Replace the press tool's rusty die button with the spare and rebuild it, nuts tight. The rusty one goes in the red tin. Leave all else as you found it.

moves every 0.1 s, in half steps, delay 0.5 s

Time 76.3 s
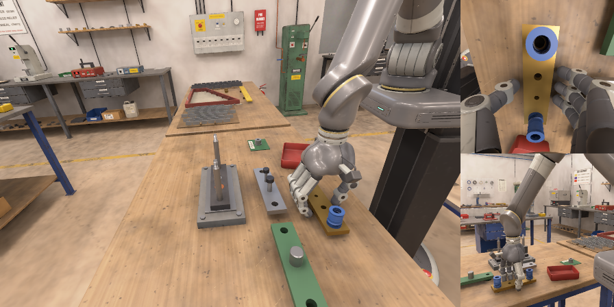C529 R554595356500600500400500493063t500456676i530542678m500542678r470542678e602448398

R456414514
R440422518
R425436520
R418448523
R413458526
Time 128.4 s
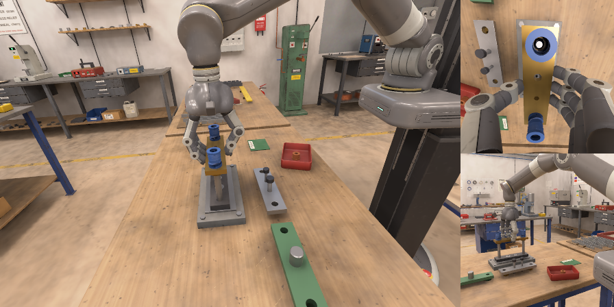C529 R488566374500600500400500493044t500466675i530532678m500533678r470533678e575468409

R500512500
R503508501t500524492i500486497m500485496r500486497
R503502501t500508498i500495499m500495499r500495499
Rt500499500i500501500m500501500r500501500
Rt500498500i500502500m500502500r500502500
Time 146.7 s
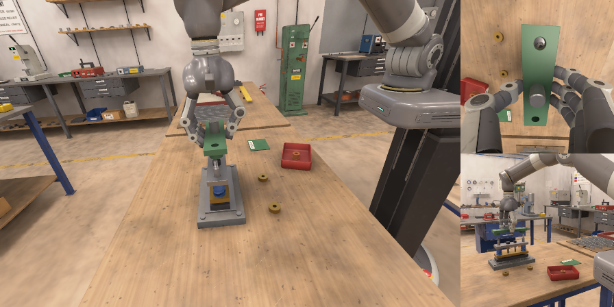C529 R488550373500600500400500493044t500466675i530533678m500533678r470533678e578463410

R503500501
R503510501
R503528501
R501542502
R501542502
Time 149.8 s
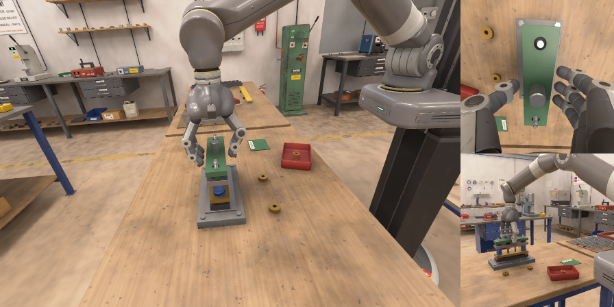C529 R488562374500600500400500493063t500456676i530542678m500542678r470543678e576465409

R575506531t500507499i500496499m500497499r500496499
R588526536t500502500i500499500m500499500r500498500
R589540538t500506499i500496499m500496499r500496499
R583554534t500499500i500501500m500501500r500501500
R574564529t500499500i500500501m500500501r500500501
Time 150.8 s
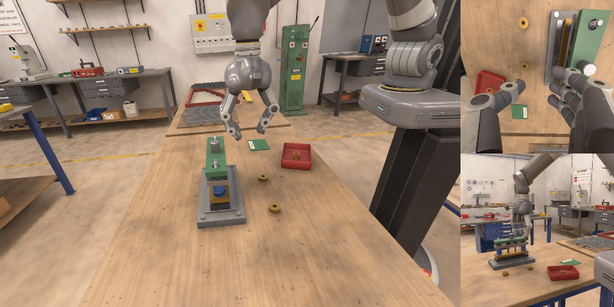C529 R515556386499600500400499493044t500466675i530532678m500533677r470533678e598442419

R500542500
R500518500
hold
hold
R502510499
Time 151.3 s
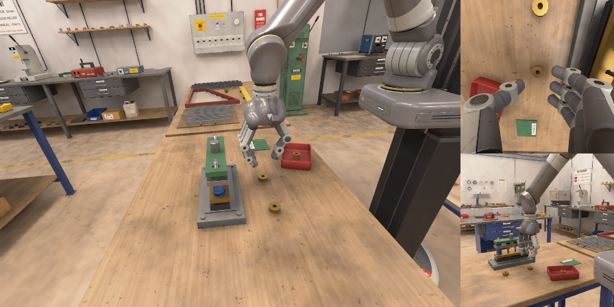C529 R522581389500600500400500493045t500465676i530533678m500533678r470533679e591448416

R502524499
R500536500
R501542502
R501534502
R500522500
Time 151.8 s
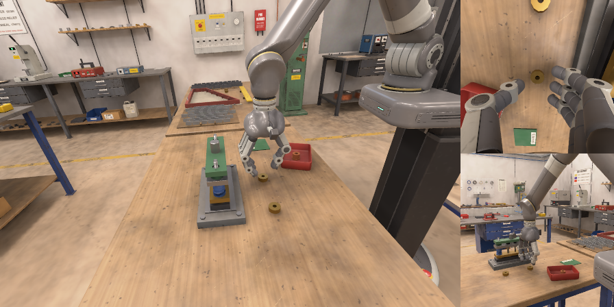C529 R522585389500600500400500493045t500465676i530533678m500533678r470533679e589449416

R500510500
hold
hold
Rt500505500i500495500m500495500r500495500
Rt500513500i500487500m500487500r500487500
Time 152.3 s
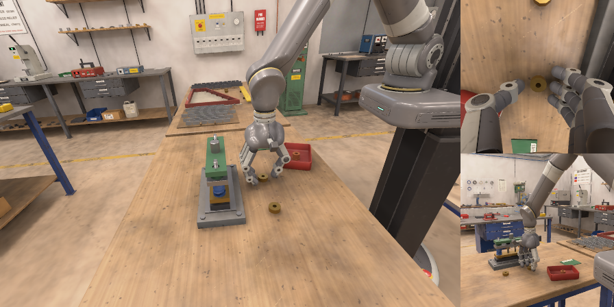C529 R522595389500600500400500493045t500465676i530533678m500533678r470533679e585454414

Ri500487500
R500502500t500513500i500488500m500488500r500488500
Rt500503499i500499499m500498499r500498499
Rt500505498i500500499m500496498r500500499
Rt500508496i500500498m500495497r500500498
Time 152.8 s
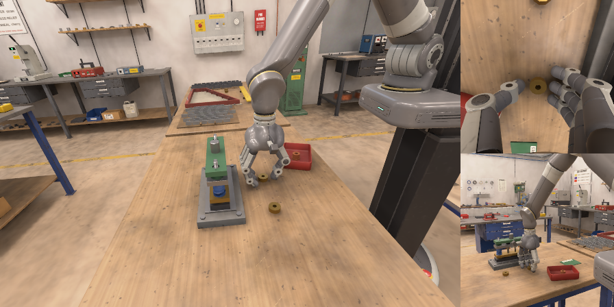C529 R522595389500600500400500493037t500469676i530528678m500529678r470528679e585454414

hold
Rt500509497i500497499m500492498r500497499
Rm500491498
Rt500507498
R500498500m500492498
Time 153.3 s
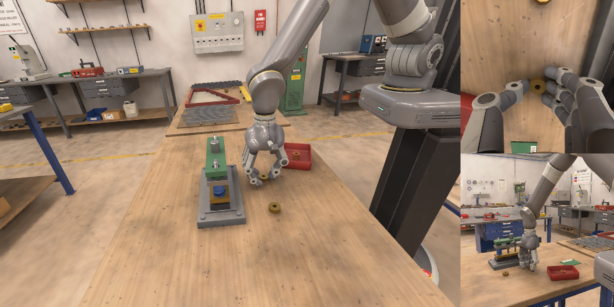C529 R522595389500600500400500493026t500475676i530520677m500525678r470520677e585454414

R500488500
R500472500m500490497
R498444501
R495418503
R486404502
R477402502
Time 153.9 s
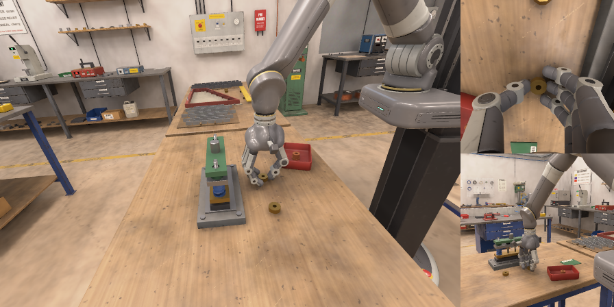C529 R522595389500600500400500493026t500477675i530517676m500526679r470517676e585453414

R461404505
R448412507
R432424510
R421438511
R413452513
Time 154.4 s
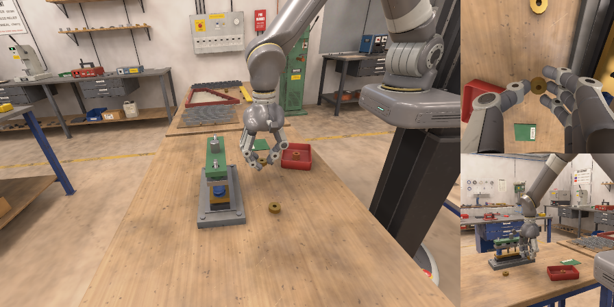C529 R520575389499600500400499493026t500477675i530517676m500526679r470517676e594445418

R411466513
R427482510
R448498507
R471508505
R488516503
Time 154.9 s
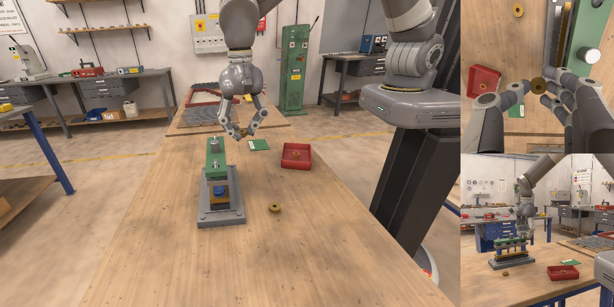C529 R502553391500600500400500493026t500477675i530517676m500526679r470517676e588449419

hold
hold
R502500499
hold
hold
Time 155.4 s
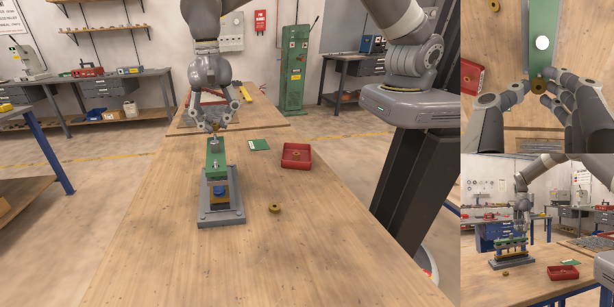C529 R487552393500600500400500493026t500477675i530517676m500526679r470517676e579458419

hold
R500504500
R500510500
R500514500
R500516500
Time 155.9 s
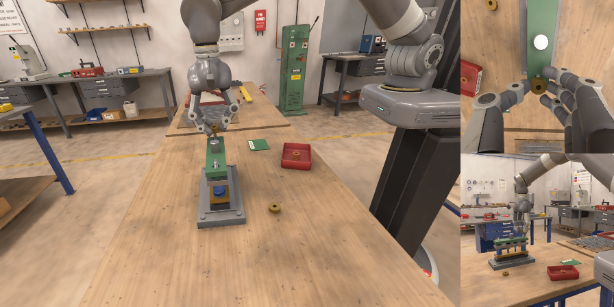C529 R487553393500600500400500493026t500477675i530517676m500526679r470517676e579458419

R502514499
R500510500
R500504500
hold
hold
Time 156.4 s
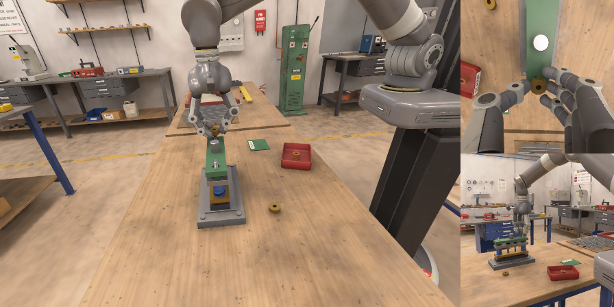C529 R487556393500600500400500493026t500477675i530517676m500526679r470517676e578459419

Rt500503499m500495499
Rt500501500m500499500
Rt500499500i500502500m500502500r500502500
Rt500497500i500503500m500503500r500503500
R500500500t500496500i500505500m500504500r500505500
Rt500492500i500510501m500507500r500511501
Rt500492500i500512501m500505500r500512501
Ri500510501r500510501
Rt500496500i500506501
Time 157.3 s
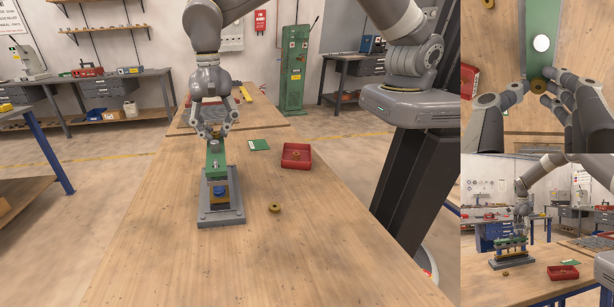C529 R487557393500600500400500493029t500475676i530518676m500527679r470517676e578459419

Rr500503501
R485500487
R460500466i500501500
R444502462
R442504481
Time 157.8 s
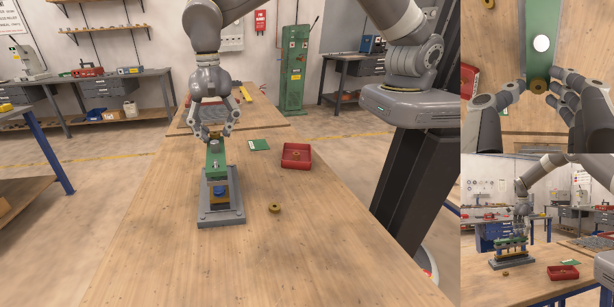C529 R487557393500600500400500493044t500466676i530531677m500533679r470531677e578459418

R451500510t500503499
R463500538t500504499
R481500553
R502500565t500501500
R527502552t500497501
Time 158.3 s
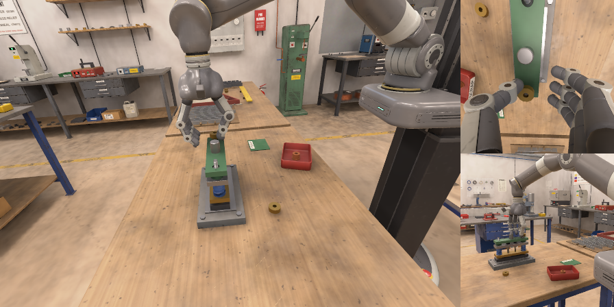C529 R478557386500600500400500493048t500462676i530533678m500533679r470533678e570472414

R544502523t500495501
R547500491t500494502
R541500465t500492502
R524500444t500491502
R505500422
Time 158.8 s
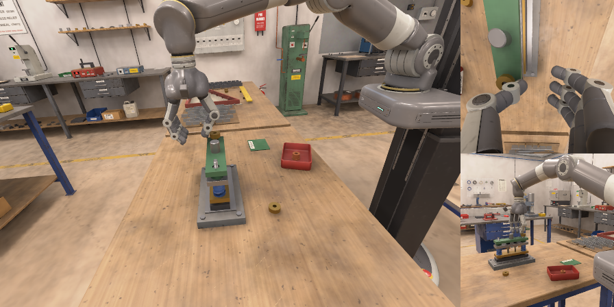C529 R473557396500600500400500494040t500470674i530533678m500533679r470533678e569471419

R477502429
R455504470t500507499
R455502517t500506499
R465498539
R481500558t500504499
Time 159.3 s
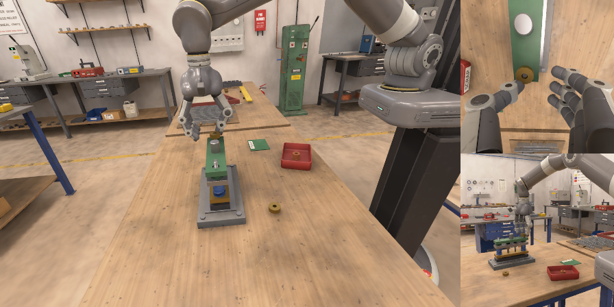C529 R482557393500600500400500493054t500456677i530533678m500533679r470533678e574466417

R502502570t500501500
R526504554
R545500521t500495501
R548498488
R540500463t500496501
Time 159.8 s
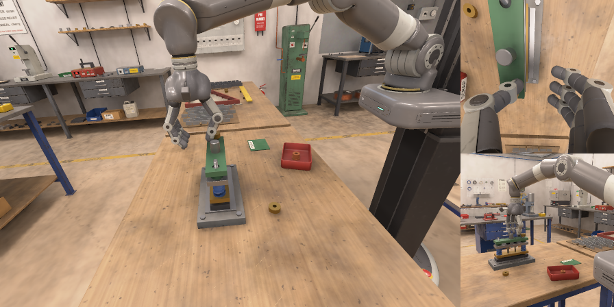C529 R472557388500600500400500493044t500467675i530533678m500533679r470533678e567476416

R522500443
R502500424t500497501
R474500435
R454502473t500508499
R456502514t500506499
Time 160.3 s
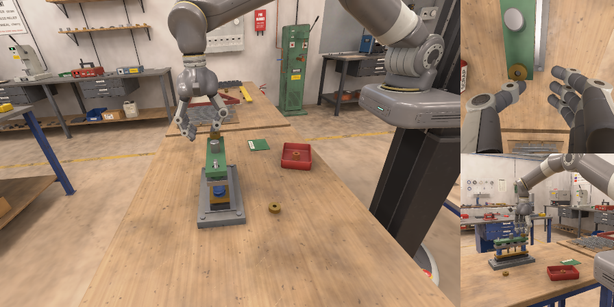C529 R479558398499600501400499493043t500467675i530533678m500533679r470533678e574464420

R464500537
R479500559t500504499
R501502568
R527502552t500497500
R544500519t500495501
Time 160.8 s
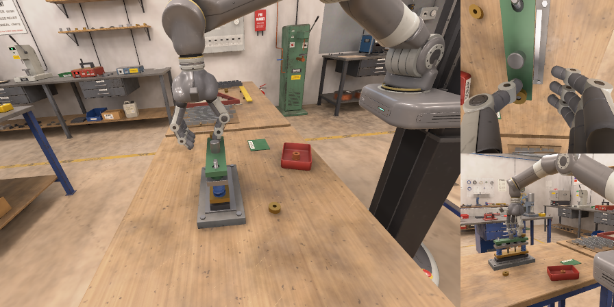C529 R476558385500600500400500493048t500462677i530533678m500533679r470533678e568475414

R546498489
R540500463
R524500442t500495501
R502500424t500496501
R474500435t500503500
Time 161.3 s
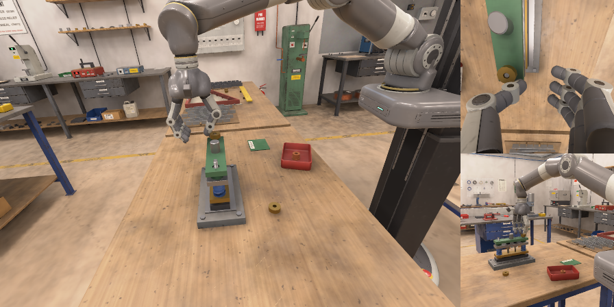C529 R475558398500600500400500493042t500468675i530533678m500533679r470533678e571468420

R454502473t500507499
R453502513t500506499
R463500538t500505499
R480500556t500505499
R502500565
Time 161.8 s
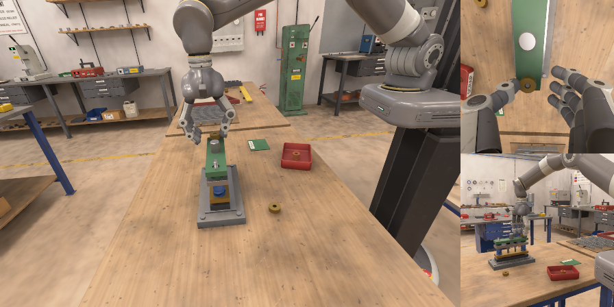C529 R481558387500600500400500492052t500458677i530533678m500533679r470533678e572468415

R527502552t500497501
R543500521t500495501
R546498489t500496501
R540500463t500495501
R527500454t500494501
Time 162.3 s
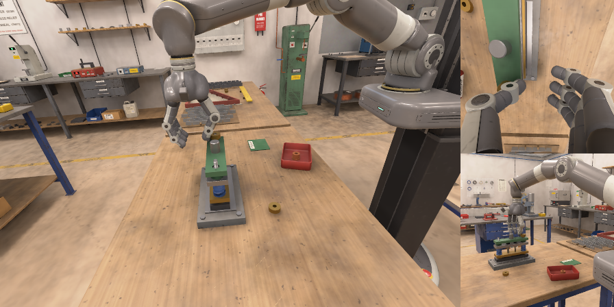C529 R472558393500600500400500493040t500470675i530533678m500533679r470533678e567474418

Rt500496501
R500500478
Rt500504500
R496500502t500505499
R492500488t500507499
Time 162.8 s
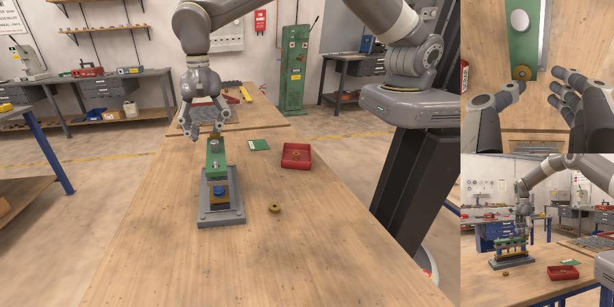C529 R481558397500600500400500493047t500463676i530533678m500533679r470533678e574464419

R483500468t500508499
R469500462t500509499
R453500480t500511498
R451500510t500510498
R461500539t500508498
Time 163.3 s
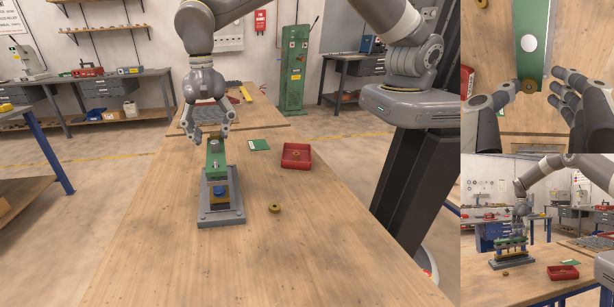C529 R483558392500600500400500493051t500459677i530533678m500533679r470533678e574464418

R480500551
R504500556t500501500
R524500542t500497501
R540498519t500495501
R545500492t500493501
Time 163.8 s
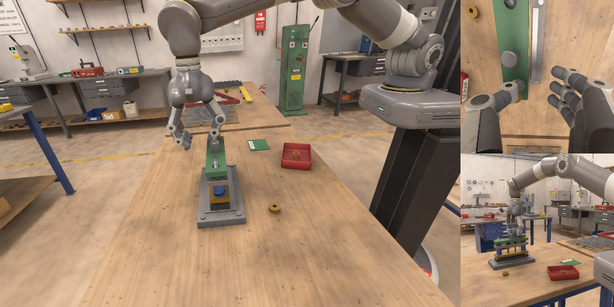C529 R474558387500600500400500493042t500468675i530533678m500533679r470533678e567476416

R539500466t500492501
R522500443t500491502
R501500422t500492502
R499496443499478498500
R525492506500436500500t500506499
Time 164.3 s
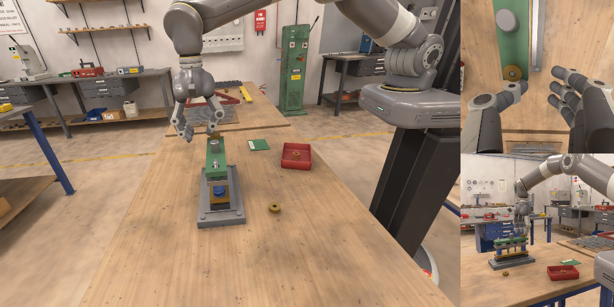C529 R477558398499600500400499493039t500471674i530533678m500533679r470533678e573466420

R540488543498410501500t500506499
R524488528498400501500t500505499
R503500505502400499500
R495504498502400499500
R498502501500398500500
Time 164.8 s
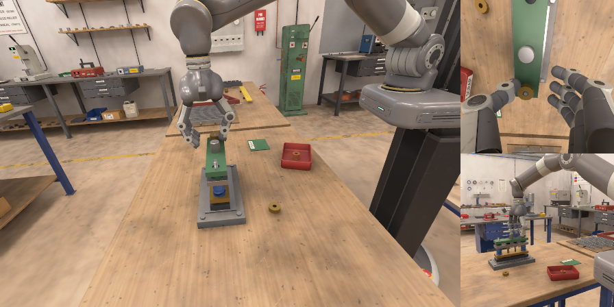C529 R482558387501600500403501478051t500459677i530533678m500533679r470533678e575463418

R500508500500400500500
R496512497502424499500t500508500i500492500m500490499r500491500
R497508499502464499500t500512500i500489500m500487499r500488500
R501500502500492500500t500512500i500489500m500487499r500487499
Rt500511500i500490500m500498500r500494500
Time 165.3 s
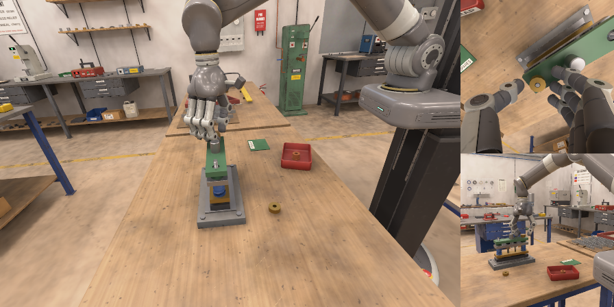C529 R486557393500600500463500407046t500464676i530533678m500533679r470533678e576460427

R501500502t500499500i500496500m500501499r500495500
Rt500499499i500496500r500496500
Rt500510497i500498499m500491498r500496499
Rt500520493i500493497m500486497r500493497
Rt500527489i500490495m500483495r500490495
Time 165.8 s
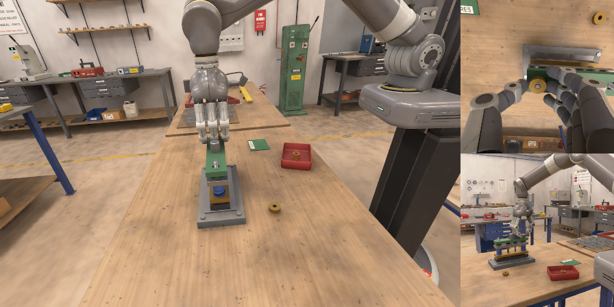C529 R486558393500600500508500400028t500474676i530522678m500525679r470521678e574461428

Rt500524490i500492497
Rt500523490i500495498m500480494
Rt500521491i500498500m500478494r500498500
hold
hold
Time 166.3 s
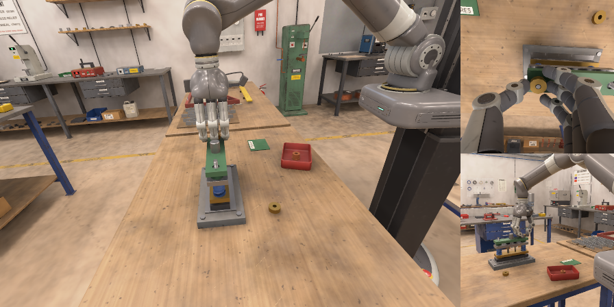C529 R486558394500600500507500400026t500477676i530515676m500527679r470514676e574461429

R502498495500542500500
R504498494500586500500
R504498494500600500500
R503498492500600500500
R502498490500600500500
R500498491502602499500
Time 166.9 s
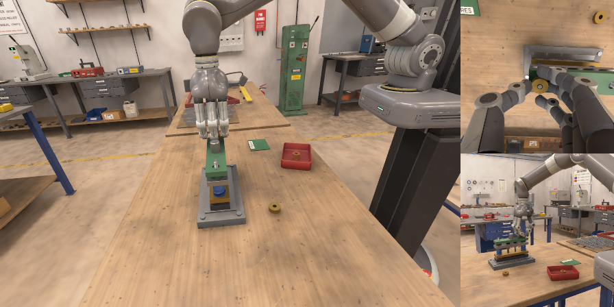C529 R486559394500600500502500400025t500479675i530508674m500528679r470507674e575461428

R500498491502602499500
R498498492500600500500
R497498493500600500500
R497498493500602500500
R495498494500602500500
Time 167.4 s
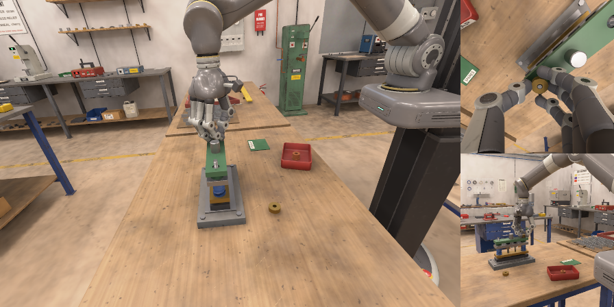C529 R487559394500600500420500440025t500479675i530508674m500528679r470507674e577460422

R495498494500600500500
R496498495500600500500
R494498496500602500500t500522491i500499500m500477493r500499500
R495498498500602500500
R496500500500602500500
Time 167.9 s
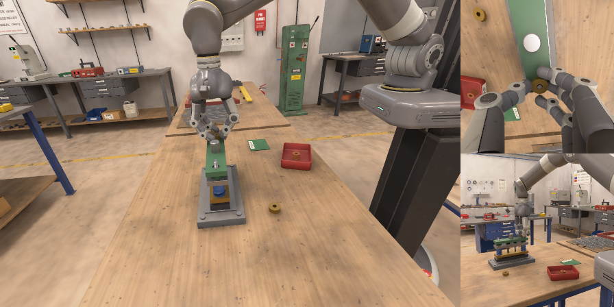C529 R488559393500600500406500533025t500479675i530508674m500528679r470507674e579460415

R496500502500600500500i500498500m500475492r500498500
R497500504500600500500
R497500504500602500500
R498500505498594501500
R500500504498558501500
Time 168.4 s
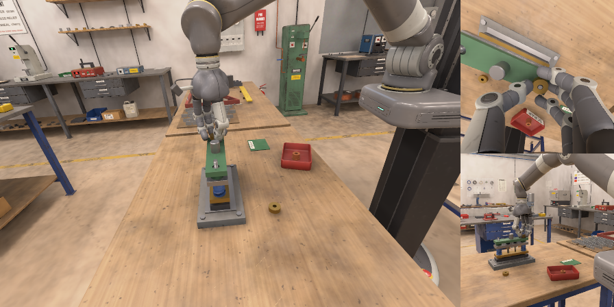C529 R487558391500600500474500596024t500481675i530507674m500528679r470506674e580462408

hold
hold
R502500504
R501500502500500500500m500474492
hold
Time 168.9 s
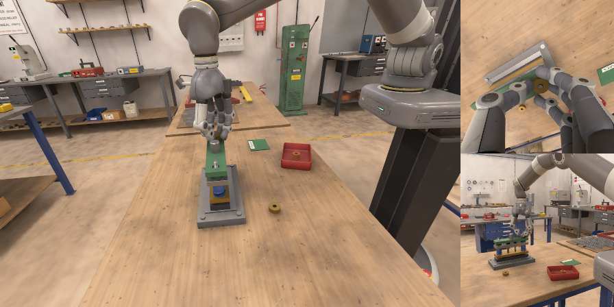C529 R486558391500600500559500581024t500482675i530506674m500528679r470505674e581464402

hold
R501500502
R500500500500500500500
hold
R501500502
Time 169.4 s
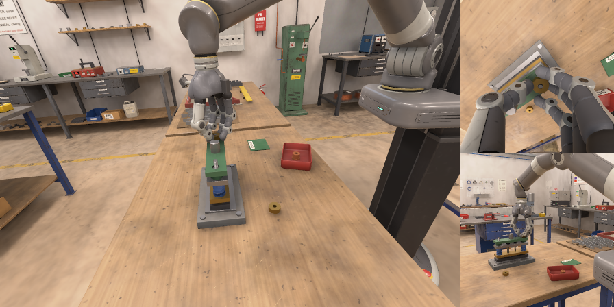C529 R486558391500600500561500579024t500482675i530505674m500529680r470505674e581464402

Rt500519492m500473491
Rt500518493m500477493
Rt500509497m500487497
Rt500500499m500500501
Rt500498500i500502500m500501500r500502500
Rt500498499i500503500m500503499r500503500
Rt500497499i500505500m500504499r500505500
R500500500t500491500i500515502m500508499r500516502
Rt500489500i500517503m500507499r500518503
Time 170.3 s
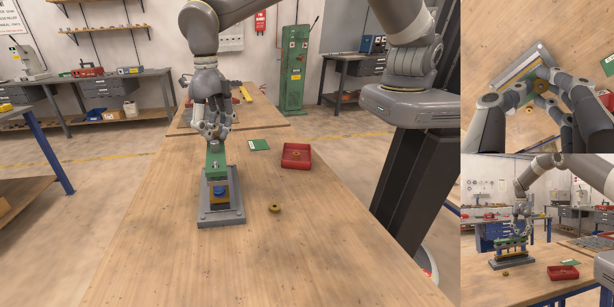C529 R486558391500600501560500580026t500480675i530506674m500530680r470505674e581464401

Rt500493501i500515503m500503499r500516503
Ri500509502m500497499r500509502
Rt500497501i500507502m500495500r500507502
R500490500500502500500t500495500i500507501m500497500r500507501
R501478502500504500500
R503456501500500500500t500497500i500504500r500504500
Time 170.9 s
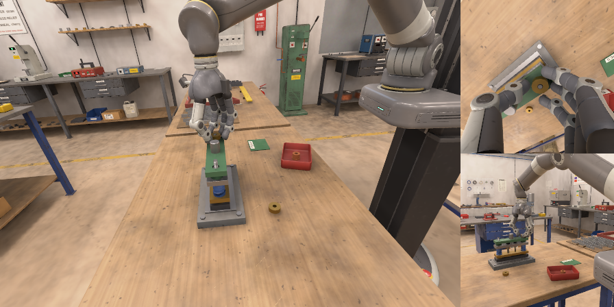C529 R486558392500600500561500579043t500471675i530521676m500537679r470521676e581464402

R505434497499494498500
R515432489500478500500
R525448477500456500500
R536470463500436500500
R543494455499424498500
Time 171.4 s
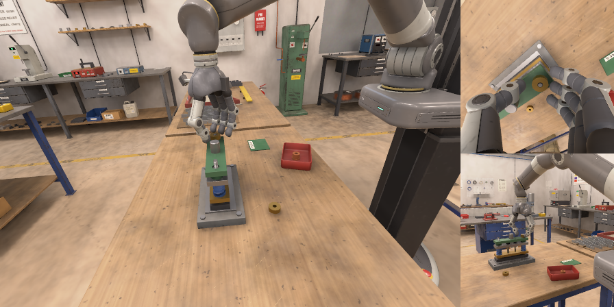C529 R486555392500600500562500579045t500466676i530532678m500533678r470532678e582463402

R548512451499418498500
R548524453500416500500
R550530452500416500500
R550536452500416500500
R548542451500416500500
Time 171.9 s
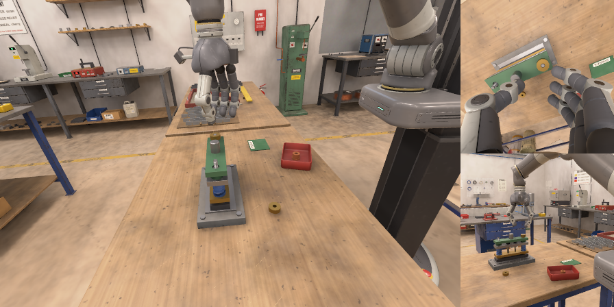C529 R493542385499600500526500596045t500465676i530533678m500533678r470533678e589454404

R546544452500418500500
R548552453500418500500
R548558453500416500500
R545566454500420500500
R542576458500428500500
